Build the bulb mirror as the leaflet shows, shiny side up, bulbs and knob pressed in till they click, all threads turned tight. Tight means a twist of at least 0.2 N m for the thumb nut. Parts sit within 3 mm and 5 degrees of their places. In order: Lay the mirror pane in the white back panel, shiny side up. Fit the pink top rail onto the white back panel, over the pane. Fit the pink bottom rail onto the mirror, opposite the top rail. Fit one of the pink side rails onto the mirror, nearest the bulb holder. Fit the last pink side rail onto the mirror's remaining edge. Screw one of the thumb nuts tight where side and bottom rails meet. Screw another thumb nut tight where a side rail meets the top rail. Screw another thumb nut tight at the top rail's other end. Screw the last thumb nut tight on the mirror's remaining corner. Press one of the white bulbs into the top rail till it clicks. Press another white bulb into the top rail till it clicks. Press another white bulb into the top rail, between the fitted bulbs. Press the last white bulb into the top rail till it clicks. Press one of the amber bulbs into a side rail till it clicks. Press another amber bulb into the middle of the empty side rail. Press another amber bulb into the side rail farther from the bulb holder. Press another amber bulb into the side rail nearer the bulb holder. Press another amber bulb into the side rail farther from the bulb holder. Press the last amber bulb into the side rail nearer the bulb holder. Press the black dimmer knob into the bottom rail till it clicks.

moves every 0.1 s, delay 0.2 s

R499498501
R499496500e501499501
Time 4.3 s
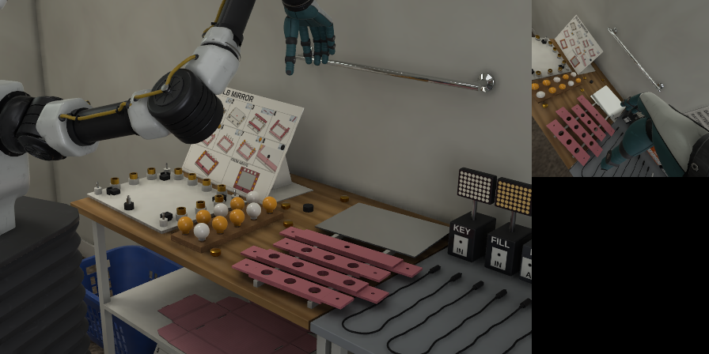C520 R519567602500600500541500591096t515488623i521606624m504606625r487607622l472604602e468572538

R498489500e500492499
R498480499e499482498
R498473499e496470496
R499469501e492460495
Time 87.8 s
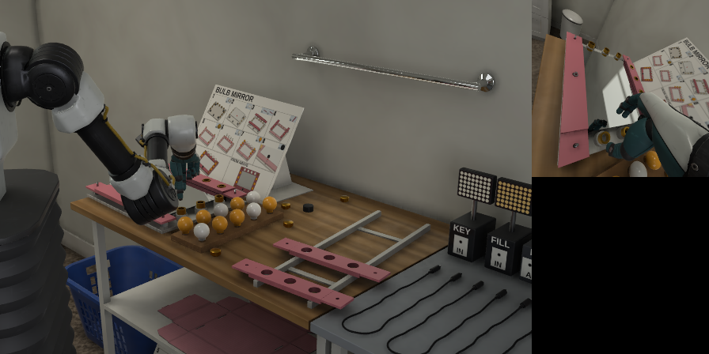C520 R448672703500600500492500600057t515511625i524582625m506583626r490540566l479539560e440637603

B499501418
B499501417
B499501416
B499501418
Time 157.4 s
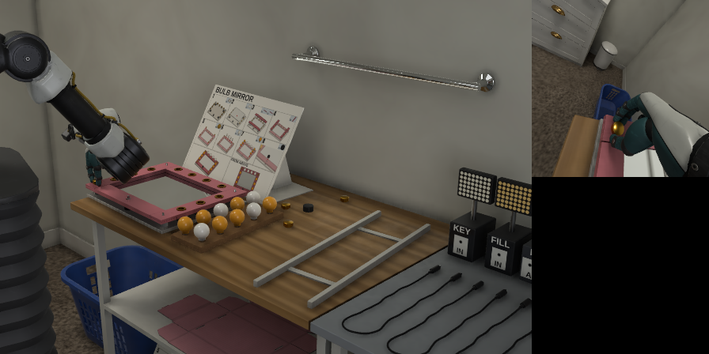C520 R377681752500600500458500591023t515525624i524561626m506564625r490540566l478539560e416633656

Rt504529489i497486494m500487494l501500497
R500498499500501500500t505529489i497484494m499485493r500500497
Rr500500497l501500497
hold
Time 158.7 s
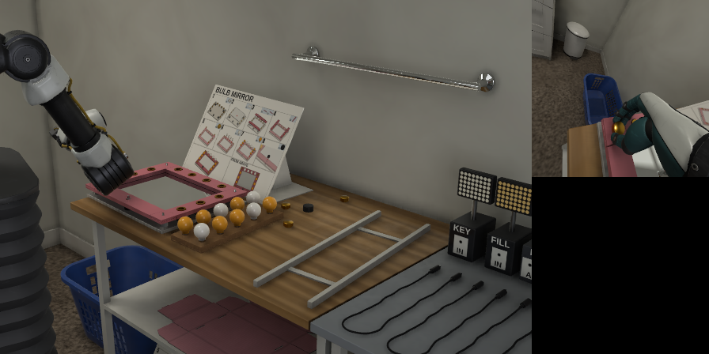C520 R377681752500600500498500600017t514529624i524559625m506563625r490541558l479540552e408639653

Rt506529489r500501499l500501499
hold
R500498499500500499500
hold
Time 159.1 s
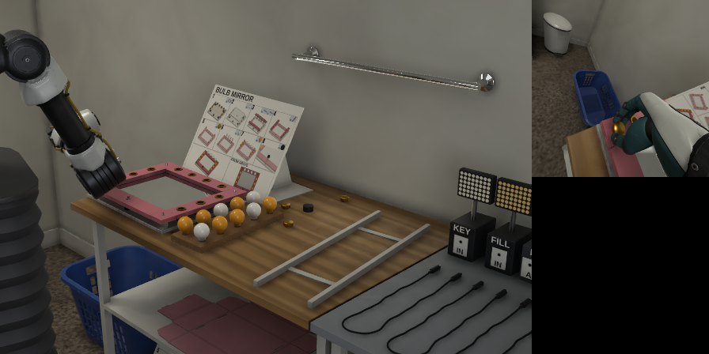C520 R377681752499600500508500600017t514529624i524559625m505563625r490542557l478542551e403641652

hold
R500498499500522500500
R500498499499544500500
R500498499499556499500
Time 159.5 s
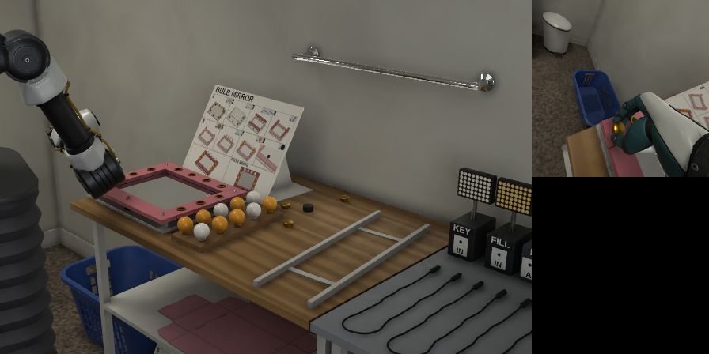C520 R377681752500600500509500600017t514529624i524559625m506562625r490542556l478542551e403641652

R499498499500553499500
R499498498500535499500
Ri498487495m500484493r500501499
hold
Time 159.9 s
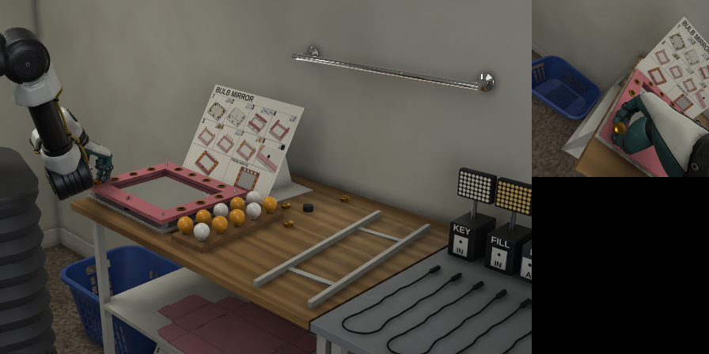C520 R377681753500600500572500570016t514530624i524558625m506564625r490542556l478542551e384644657

hold
hold
hold
R500498498499518500500t507528489i496488495m498482492
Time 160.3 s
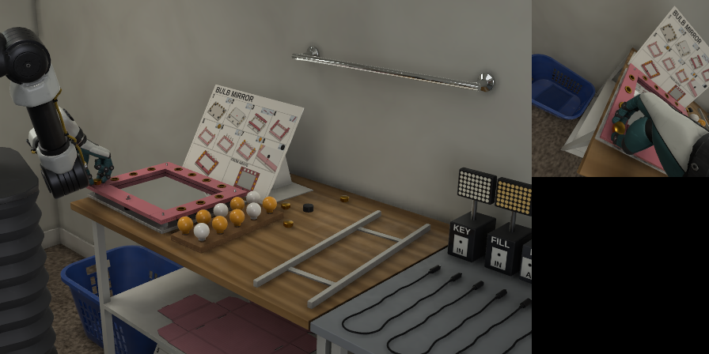C520 R377681753500600500576500565016t514530624i525557625m507564625r490543556l478542551e380644659

R500498498500532500500
R499498497500527500500
R499498497500512500500
R500498496499503500500
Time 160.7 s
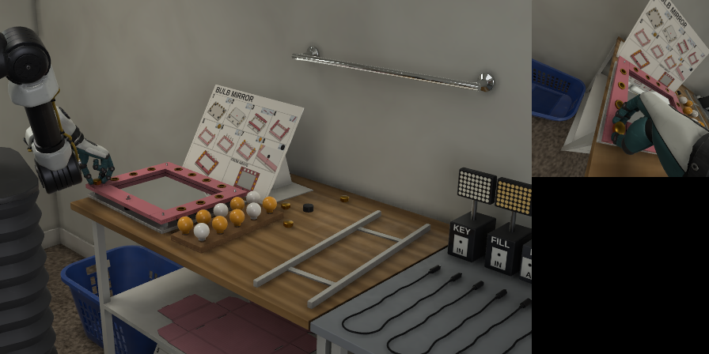C520 R377681753500600500590499543016t513530624i524558625m506564625r490543556l478542551e376642663

hold
Rt509528489
hold
hold
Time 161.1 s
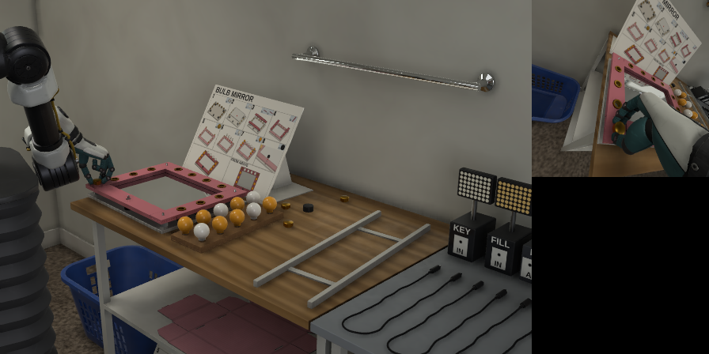C520 R377681753501600500592499539016t513530624i524558625m506564625r490543556l478542551e374641665

R499498497500518500500
R499498497500532500500
R499498497499528500500
hold
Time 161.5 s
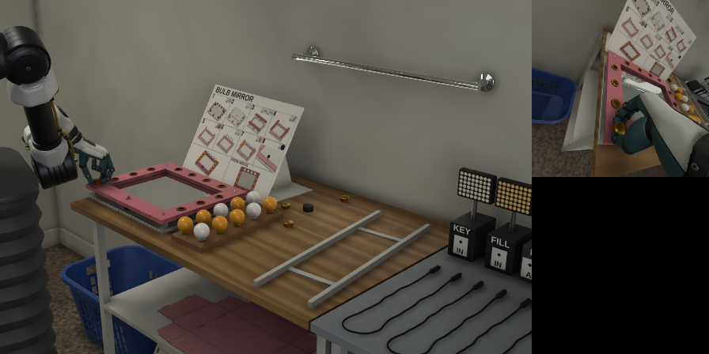C520 R377681753501600501597499525016t514530624i524558625m506564625r490543556l478542551e373641666

Rm499480490
Rt497521492i498489496m499478490
R497497495500500501500t493510496i498490496m500485494
hold
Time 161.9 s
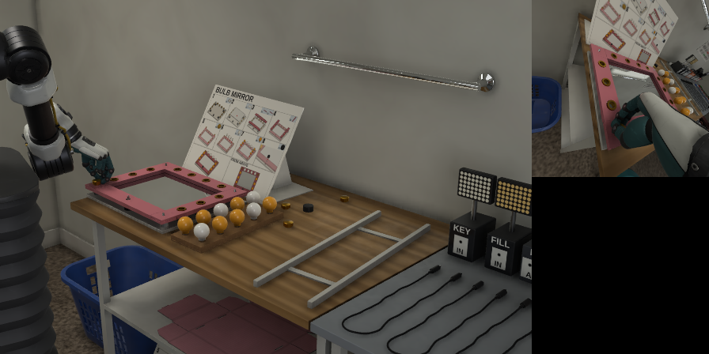C520 R378681753501600500600499508000t526548618i523553623m505561624r490543556l478542551e369637672

Rt493510495i498488495m502486494
Rt493511495i498487495
Rm499485493
Rt495507497i498488495m499487494r500500501l500500501
R496499497500498501500t492494502i500499498m500496497r500498503
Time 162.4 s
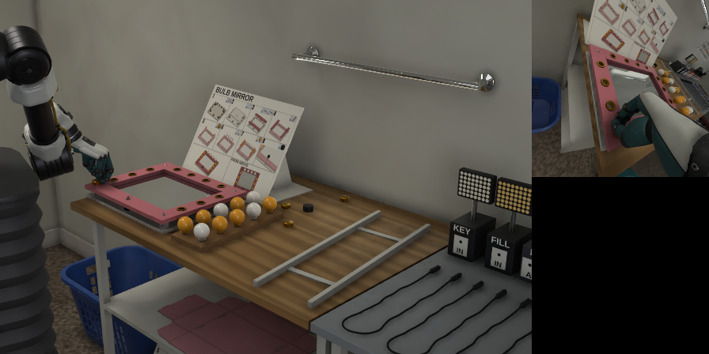C520 R378681753501600500600499507000t526549618i523555625m506560625r490543556l478542551e369637672

R496499497499495501500t490479505i501512500m500507499r500498506l501498505
R495499497499491501500t489473506i501514500m500511500r500498509l501497507
R496499497499479501500t488472506i501514500m500512500
R498503495499463501500t487473505i500508501m500507501l500499504
R501501498500450501500t494489501m500502500r500500502
